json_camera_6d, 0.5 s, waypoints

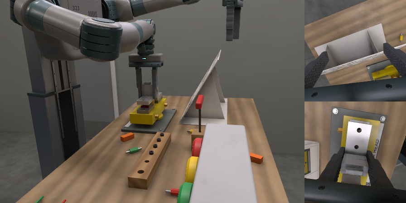R -19 -25 1045, 4 96 27, -96 -4 27, 48. L 331 -264 1056, 4 96 27, -46 26 -85, 128. Base. Camera 387, -4 -96 -27
{"right": {"position": [-0.019, -0.025, 1.045], "rotation": [-0.270, 0.274, -0.923, -0.962, -0.040, 0.270], "gripper": 0.048}, "left": {"position": [0.331, -0.264, 1.056], "rotation": [0.888, 0.094, -0.450, -0.459, 0.261, -0.849], "gripper": 0.128}, "base": [0.000, 0.000, 0.000]}

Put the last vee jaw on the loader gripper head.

{"right": {"position": [-0.020, -0.017, 1.048], "rotation": [-0.279, 0.269, -0.922, -0.960, -0.036, 0.279], "gripper": 0.038}, "left": {"position": [0.330, -0.264, 1.056], "rotation": [0.888, 0.094, -0.451, -0.459, 0.262, -0.849], "gripper": 0.128}, "base": [0.000, 0.000, 0.000]}
